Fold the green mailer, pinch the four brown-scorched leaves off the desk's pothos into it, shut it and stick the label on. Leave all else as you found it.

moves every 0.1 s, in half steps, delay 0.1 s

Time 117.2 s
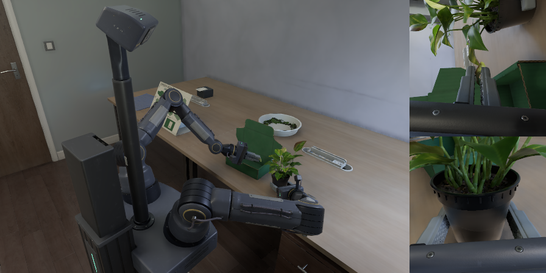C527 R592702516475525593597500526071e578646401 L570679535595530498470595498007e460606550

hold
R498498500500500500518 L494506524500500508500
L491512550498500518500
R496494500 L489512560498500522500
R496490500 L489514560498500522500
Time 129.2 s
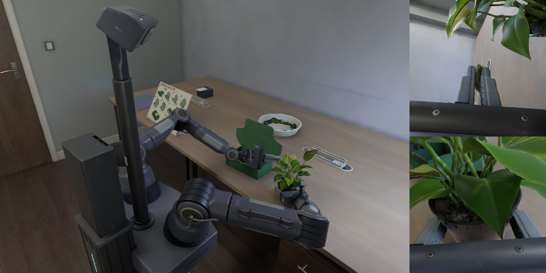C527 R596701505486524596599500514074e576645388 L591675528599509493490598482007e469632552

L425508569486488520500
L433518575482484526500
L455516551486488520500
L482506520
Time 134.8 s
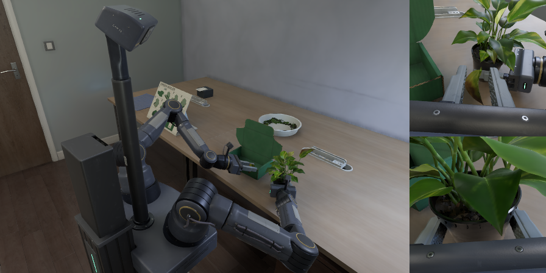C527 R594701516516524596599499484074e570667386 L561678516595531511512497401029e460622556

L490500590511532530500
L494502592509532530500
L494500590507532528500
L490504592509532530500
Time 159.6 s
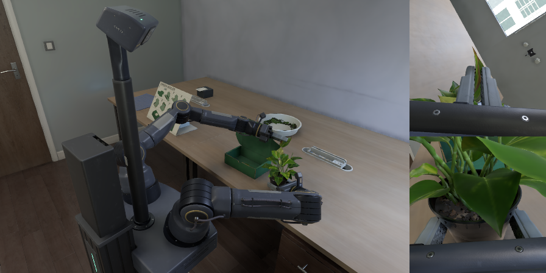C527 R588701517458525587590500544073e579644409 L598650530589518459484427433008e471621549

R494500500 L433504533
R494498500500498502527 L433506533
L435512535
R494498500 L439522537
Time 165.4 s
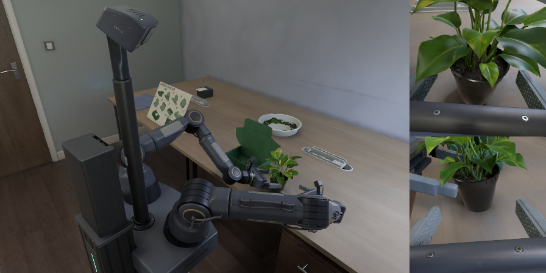C527 R600694493458526587590500544100e578635395 L587693511591529529530500405106e487629536

L516504506e508510492
Le502504498
hold
L498498500500500500497
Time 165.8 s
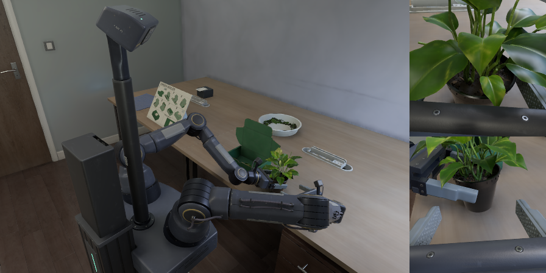C527 R600694493458526587590500544100e578635395 L592695513591529529530500405106e489631534

hold
hold
hold
L498498500500500498497
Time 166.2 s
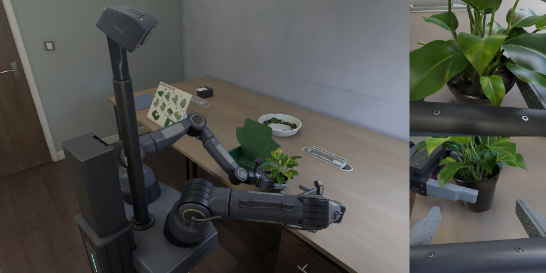C527 R600694493458526587590500544100e578635395 L592695513591529529530500405106e489631534

hold
L498498500500500500497
hold
L496498500500500500497
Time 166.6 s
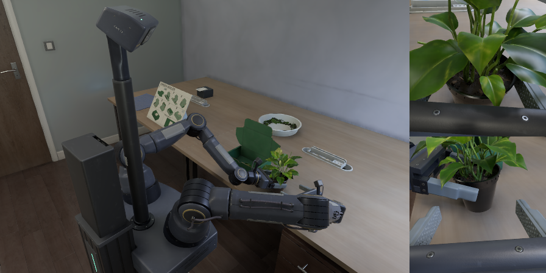C527 R600694493458526587590500544100e578635395 L592695513591529529530500405097e489631534

hold
L498498502500500500497
hold
L498498500500500500497
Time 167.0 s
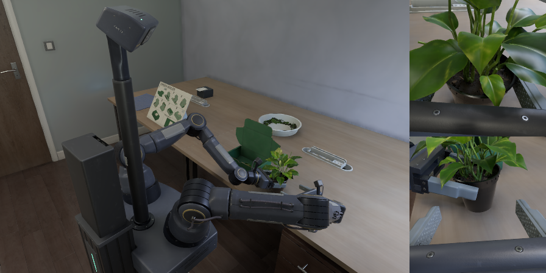C527 R600694493458526587590500544100e578635395 L592695513591529529530500405091e488631534

hold
L498498500500500500497
hold
L498498500500500500497
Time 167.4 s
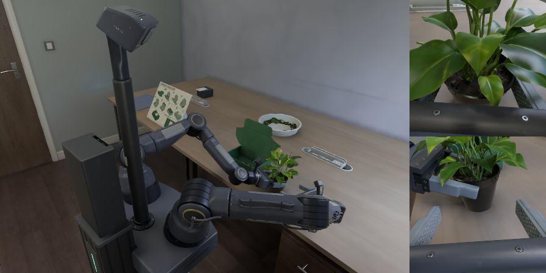C527 R600694493458526587590500544100e578635395 L592695513591529529530500405085e489631534

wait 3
L496496500
L496482500
L498470500
L498474500
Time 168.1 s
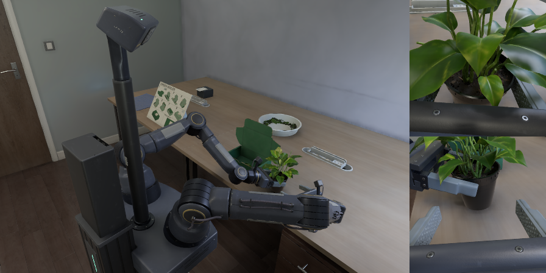C527 R600694493458526587590500544100e578635395 L592692513591529529530500405085e488630535

hold
L498496500500500498500
L498496500
hold
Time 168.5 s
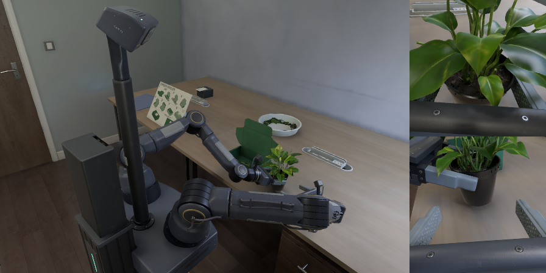C527 R600694493458526587590500544100e578635395 L592691513591529529530500405085e488628535

hold
hold
R502486488502490476496 L496492500
R508474476505480454500 L496484500
R511468470505474446500 L494478498
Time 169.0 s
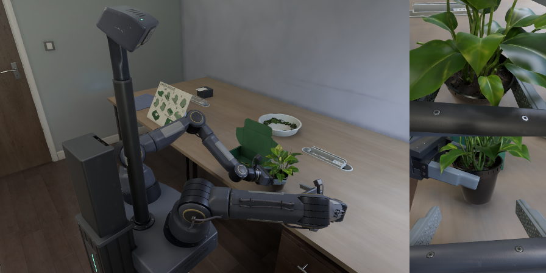C527 R600693491457530585587488548100e578634395 L592690513591529529530500405085e488628535

R511470470505472446500 L492476498
R511468470507472446500e494470492 L492472498
R511468472507472448496e494470494 L492466498
R511466472505470448500e492466494 L492464496
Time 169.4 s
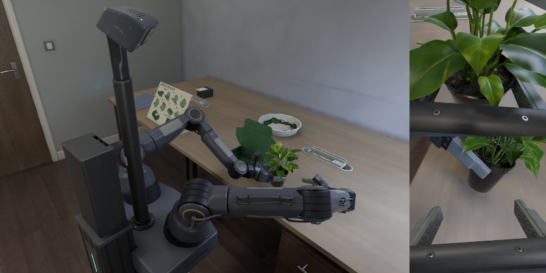C527 R603686484455544578564455562092e576626393 L591685512591529529530500405085e486624535

R507464472505468448496 L492462496
R507464472507466448500 L492462496
R505464472507466450496 L492464494
R502462474507466452500 L494464494
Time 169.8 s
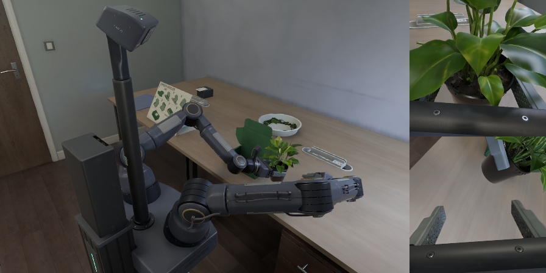C527 R606679478457558570525433570084e574618391 L590677511591529529530500405085e485618536

R502462474505464454496 L494462494e494470492
R502462474505462452500 L494462494
R500460474505462452496 L494462494
R498458474505462454500 L494464494
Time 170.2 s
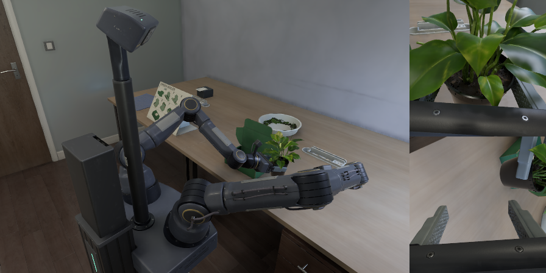C527 R607671472462570561479429568076e571609389 L589669510591529529530500405085e483612534

R498458476503460456496 L494464492
R496458476503458456500 L494462494
R496458476503460458496 L494464494
R498458476503458458500 L494464494
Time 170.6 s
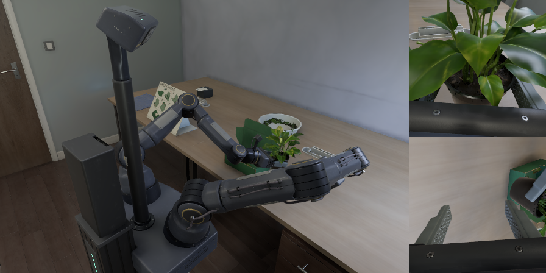C527 R607663468469579554443440555072e566600387 L588663509591529529530500405085e481607534

R498456476501458458496 L494464494
R496454476501456460500 L494462494
R496454474499456460496e478476486 L494466492
R498456474497456460500 L494478496
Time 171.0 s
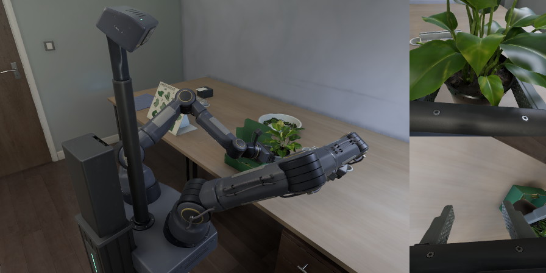C527 R607654462479586546413462531064e560593384 L588655507591529529530500405085e479601532

R498454476497454462496
R496452476497452462500
R496454476497456464496
R496470484496472478500
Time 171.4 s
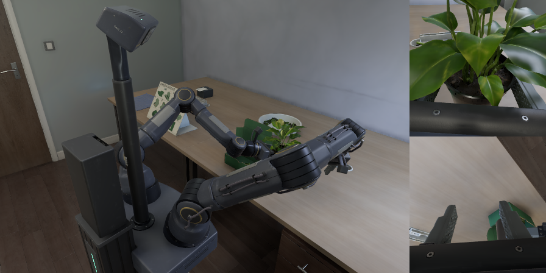C527 R607643456492592538400494494052e554587381 L587653507591529529530500405085e478600532

R498488496498490492496
R498498502500500500500
R498498500500502500496
hold
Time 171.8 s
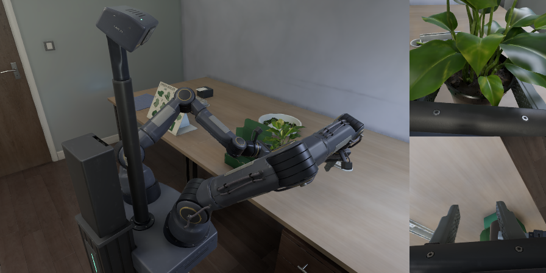C527 R607641455495593537401500486044e552584381 L588653507591529529530500405085e478600532

R496498500500500500496
hold
R496498500500500500496
hold
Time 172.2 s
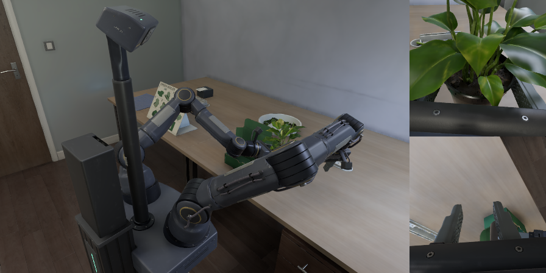C527 R607641455495593537401500486040e552584381 L587653507591529529530500405085e478600532

R498498500500500500496
R498498500 B500502497
B500505490
B500508483
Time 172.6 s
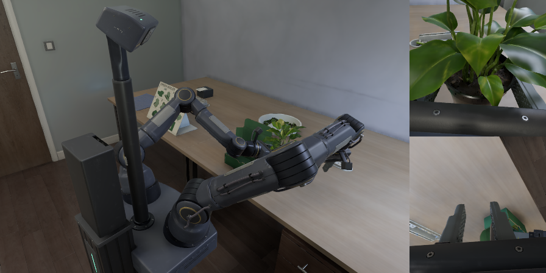C527 R607641454495593537401500487032e551584381 L588653506591529528529500404085e478600532

B500512475
B500516469
R496498500 B500519461
B500522455
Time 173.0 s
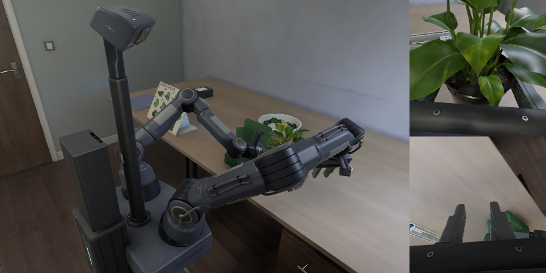C527 R604641445498593537400500495032e544584377 L589653499593529521521500402085e482600533

B501525448
B501528443
L498498500 B501531437
B501532434
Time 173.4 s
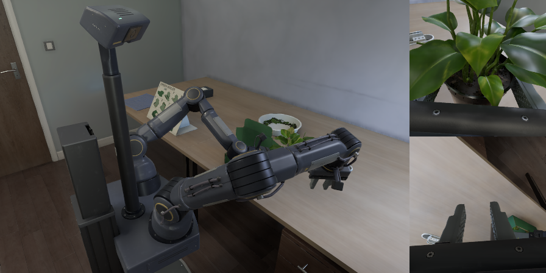C527 R596641428504593537401500511032e526584371 L590653483596529505505500400085e489600535

B501535428
B502537424
B502538421
B502538421
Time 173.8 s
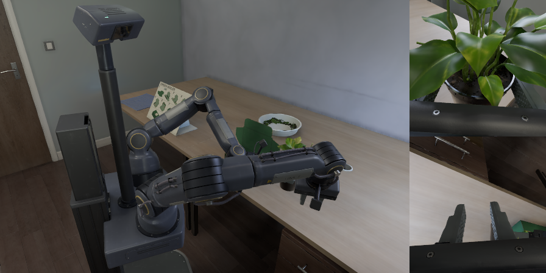C527 R583641410511593536405500530032e501584367 L587653465595529486486500401085e500600535

B502540417
B502540418
B502541416
B502541416
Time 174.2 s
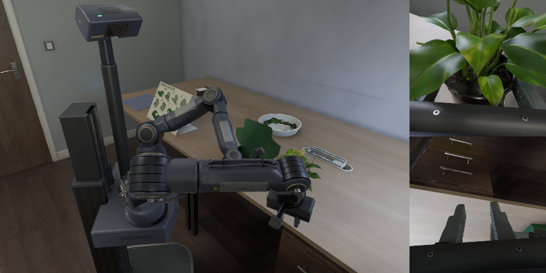C527 R558641389520593531417500555032e471584370 L578653441587529461459500409085e512600533

B502541417
B502538422
B502537424
B502537424
